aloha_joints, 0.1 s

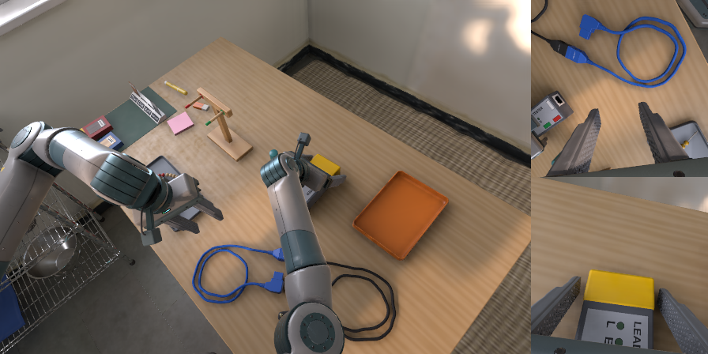R joints 76 2 -75 54 -146 69 60, 908 -3 782, 67 -6 -74, -9 -100 0, 108. L joints 91 33 -72 120 -94 99 -37, 558 97 937, 25 -10 -96, -81 52 -27, 54. Torso joints 557. Camera 451 -275 1588, 35 42 -84, 60 -79 -14
[1.593, 0.567, -1.255, 2.088, -1.648, 1.729, -0.647, 0.42, 1.319, 0.037, -1.310, 0.937, -2.544, 1.204, 1.051, 0.84, 0.557]

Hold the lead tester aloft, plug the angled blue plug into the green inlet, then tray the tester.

[1.593, 0.568, -1.255, 2.088, -1.648, 1.728, -0.647, 0.42, 1.318, 0.037, -1.310, 0.935, -2.546, 1.199, 1.052, 0.84, 0.557]
